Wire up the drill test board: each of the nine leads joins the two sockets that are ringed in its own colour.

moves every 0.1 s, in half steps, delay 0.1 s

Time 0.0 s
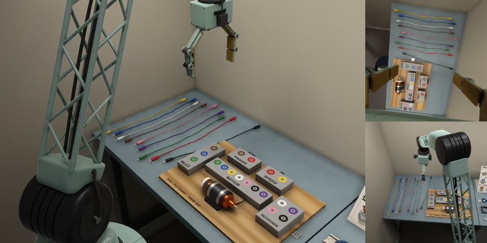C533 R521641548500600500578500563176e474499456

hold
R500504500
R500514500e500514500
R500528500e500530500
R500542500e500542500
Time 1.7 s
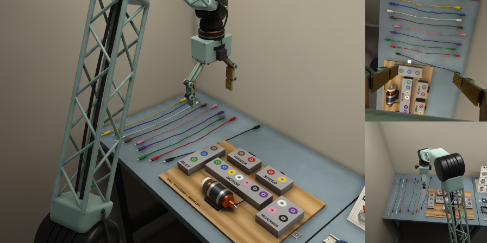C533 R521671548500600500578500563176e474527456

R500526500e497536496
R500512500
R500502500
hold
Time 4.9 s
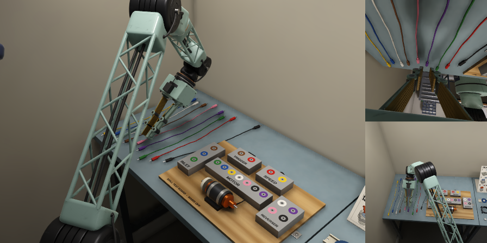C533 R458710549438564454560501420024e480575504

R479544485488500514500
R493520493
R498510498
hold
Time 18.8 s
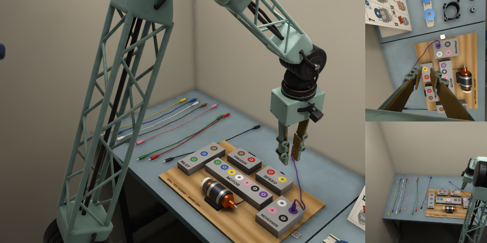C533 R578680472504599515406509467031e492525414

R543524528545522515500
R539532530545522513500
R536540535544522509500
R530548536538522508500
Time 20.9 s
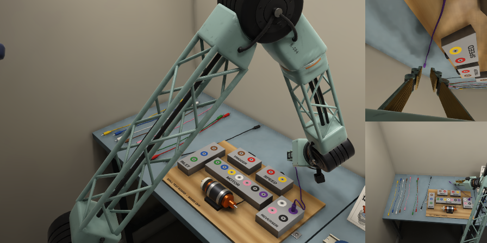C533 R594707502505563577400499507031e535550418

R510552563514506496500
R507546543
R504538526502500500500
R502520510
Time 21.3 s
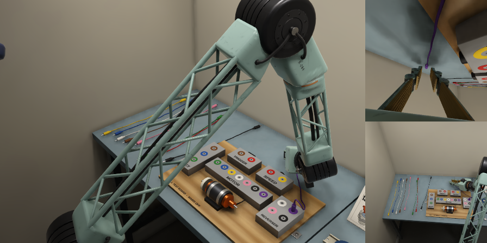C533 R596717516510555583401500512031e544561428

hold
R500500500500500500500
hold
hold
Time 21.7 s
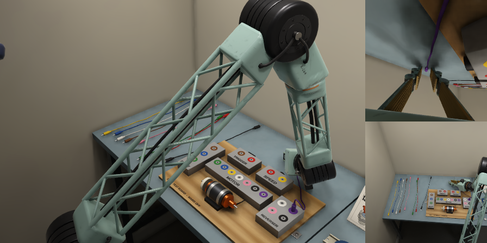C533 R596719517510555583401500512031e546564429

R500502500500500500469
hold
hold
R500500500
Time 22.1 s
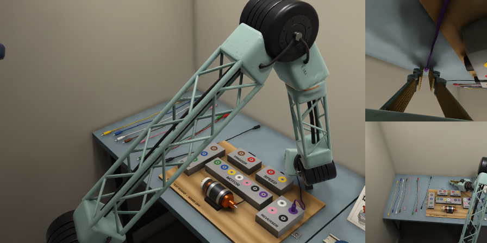C533 R596719517510555583401500512013e546564429

hold
hold
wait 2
R497476496502500498500
R495448491501500496500
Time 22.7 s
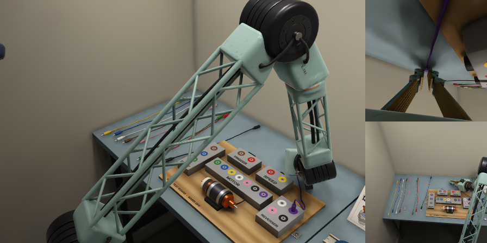C533 R596719517510555583401500512011e546564429

R487424472497492496500
R481420456490482502500
R478428447483474505500
R477446445476470504500
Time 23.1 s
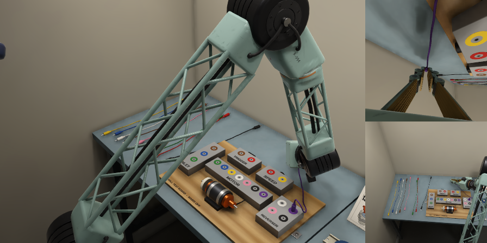C533 R594706512507556583400502507011e538553422

R480458450470468501500
R481462454465470495500
R482462462460472492500
R481464467457472486500
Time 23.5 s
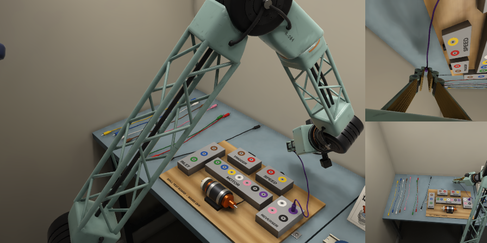C533 R589695501491571570401502486011e527543416

R479464469453474483500
R477464471452476479500
R476466473452478475500
R472470476451478473500
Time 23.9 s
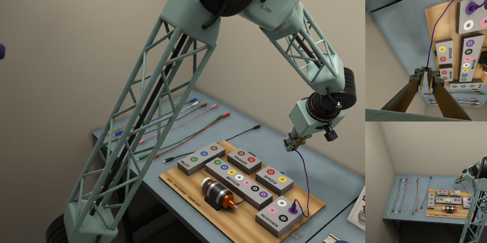C533 R584688495489589544406505467011e512535419

R470474476453478471500
R468476475455478469500
R463482473459478468500
R461484472460478466500
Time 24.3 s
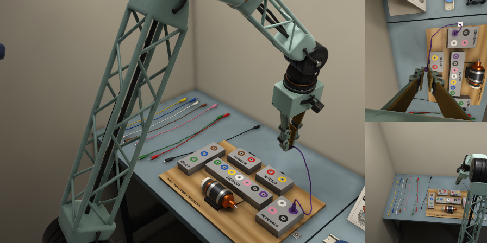C533 R578682489504599514414510450011e496529423

R461490468462478465500
R458494466464476467500
R456500464467474469500
R451508459469474470500
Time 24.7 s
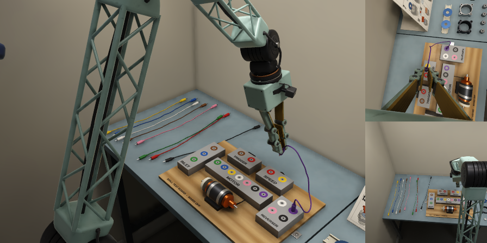C533 R570679483527596492426515434011e481524426

R448516453473472472500
R445524448476468473500
R447544448477472483500
R456570452477478496500
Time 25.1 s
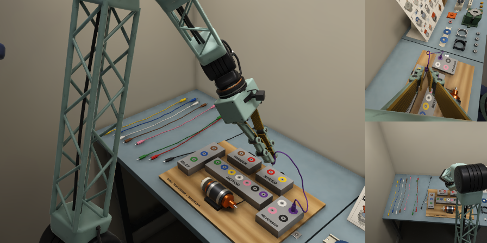C533 R559682473550585483446515417011e470521426

R475578470480488503500
R490566487485496506500
R495540497491500507500
hold
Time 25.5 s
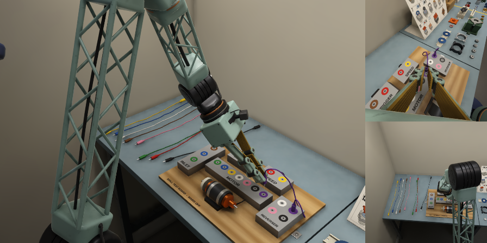C533 R553696467554581478456505410011e473525436

R500502498
hold
hold
hold
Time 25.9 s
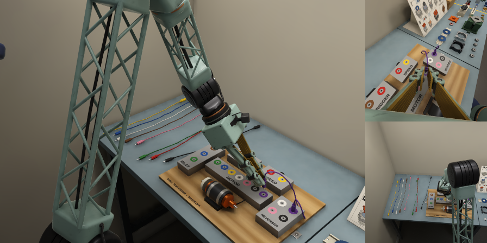C533 R553698466552582477456503410011e475526438

hold
R500514500
R502528500
R502534500
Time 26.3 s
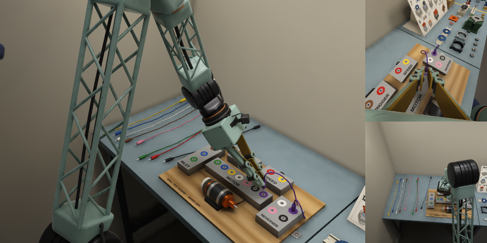C533 R553700466552582477456503410011e476527439

R500526500
hold
R500504500
hold
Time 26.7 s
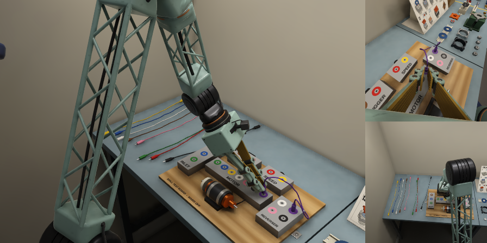C533 R553705466552582476456502410011e479529443

hold
R500510502
R500518500
R500524500
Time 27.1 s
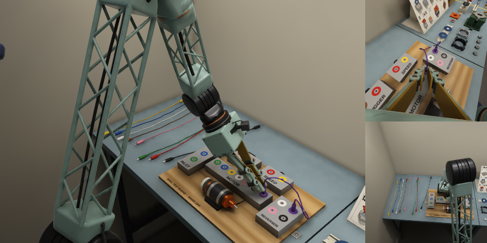C533 R553706466552582477456503410011e479530443

R500524500
hold
R500518500
hold
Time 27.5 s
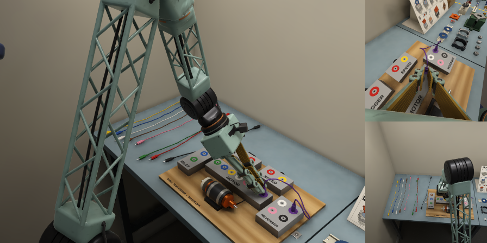C533 R553707466554581476456502410011e480531447

hold
R500506500
R500496500
hold
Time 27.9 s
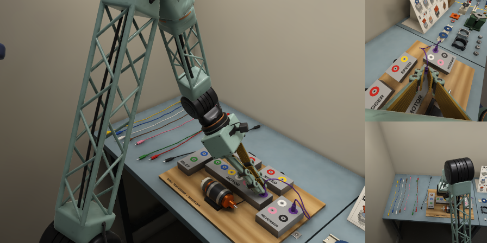C533 R553707466553581476456502410011e480531446

R498496500
R498496500
hold
R500500500500500500500
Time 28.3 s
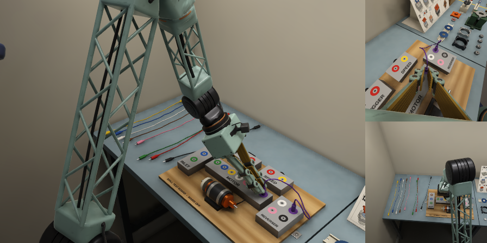C533 R553707466552582477456503410011e480530445

hold
hold
hold
hold
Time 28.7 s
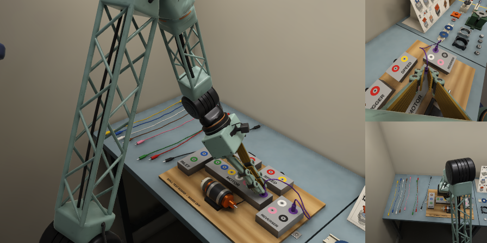C533 R553707466552582477456503410011e480530444

hold
R500500500502498500512
hold
hold
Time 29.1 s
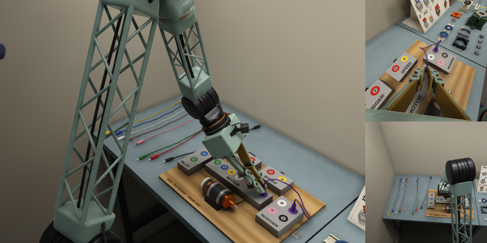C533 R553707466553582478457504410014e480530444

hold
R496498501
R481482507500498500500
R460460518502494498500
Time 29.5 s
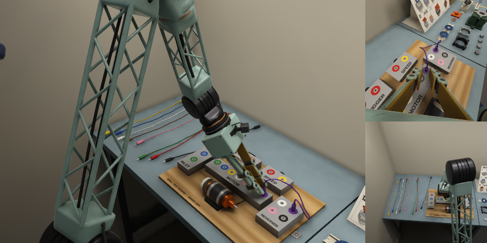C533 R553706467552582478457503410024e480530444

R438436530503486495500
R424424542503480495500
R416420556494476501500
R418424570483474507500
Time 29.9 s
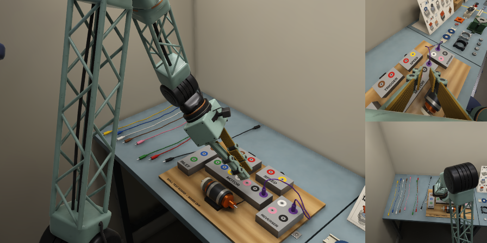C533 R539692474557581486467506406024e466523435

R429444578474476514500
R437462577471478521500
R448480579470482529500
R449492577471486535500
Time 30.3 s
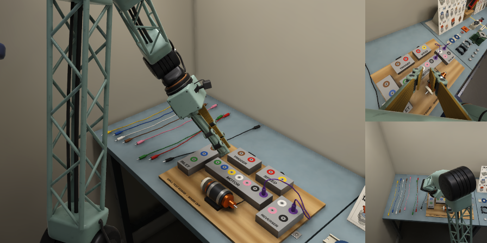C533 R524681489552583480484486402024e455521433

R455502576474488543500
R457510574477486548500
R461516571484486555500
R460522569487486561500
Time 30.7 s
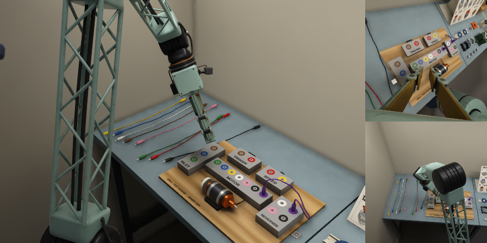C533 R515681505528590468501466406024e459526446

R462528567492486566500
R460536569499484571500
R458544567506482574500
R456552568510482575500
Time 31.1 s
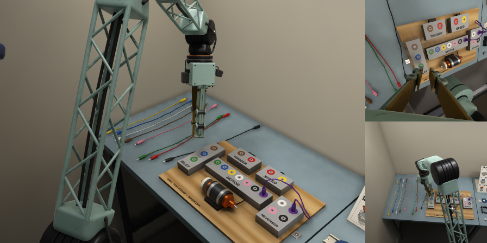C533 R506687519489593464528468409024e472536461

R456562566513486573500
R459568559514488565500
R470564541512494549500
R484554525507498533500
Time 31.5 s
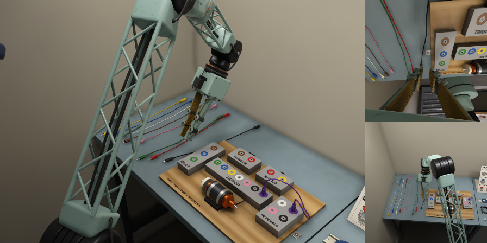C533 R497699531453581467548492413024e490554478

R493532509
hold
R500502498502502502500
hold
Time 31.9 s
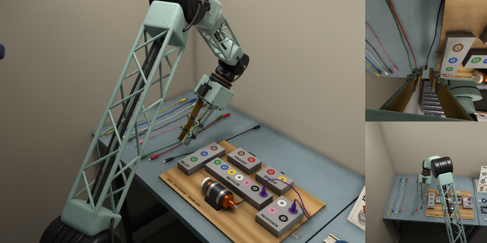C533 R495705533444577468549499413024e497562484

hold
hold
R480512489496500511500
R458526474489500522500
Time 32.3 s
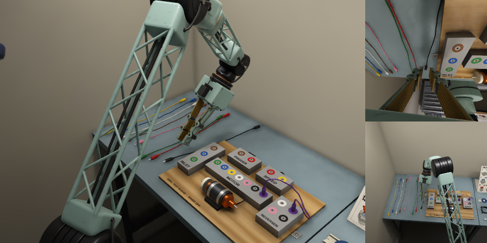C533 R495705533443576468549500413024e497562484

R446548468483502533500
R449560470482504537500
R465560481484502529500
R480544489490500514500
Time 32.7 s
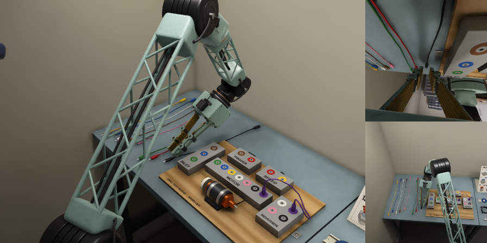C533 R485715527428558462548501412024e503574492

R491522495
R498508498500500500500
hold
hold
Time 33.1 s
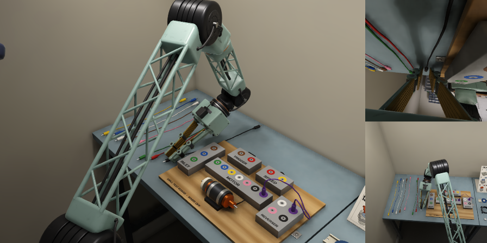C533 R483719526426554460548500412024e506581497

R500500500500500500476
hold
hold
hold
hold
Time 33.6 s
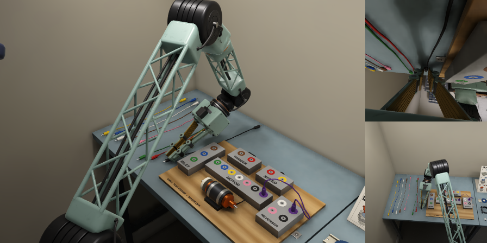C533 R483719526426554460548500412012e506581496

hold
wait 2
R504488501
R512474502
R535450507503500493500
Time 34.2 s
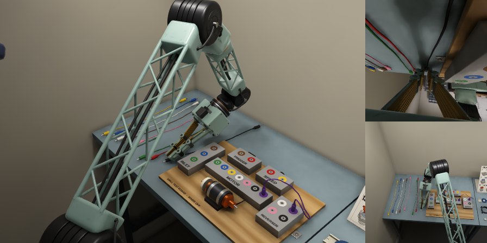C533 R483719526426554460548500412011e506581496

R561432513508498487500
R594418520514496475500
R620414530519494467500
R636410539524494458500
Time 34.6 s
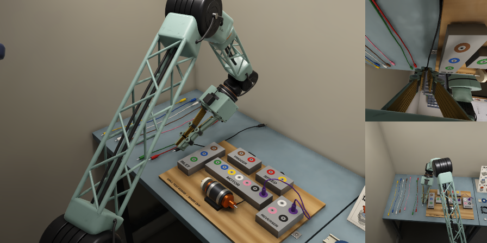C533 R496706529432563463549501413011e505571488

R640410551528492449500
R633410560533490440500
R624410570538490435500
R613414577542490433500
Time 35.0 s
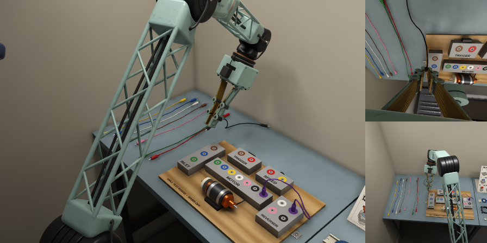C533 R524687539458587475553501415011e500556475

R606416583544492432500
R600420586544492434500
R594420582545492438500
R582420570542492445500
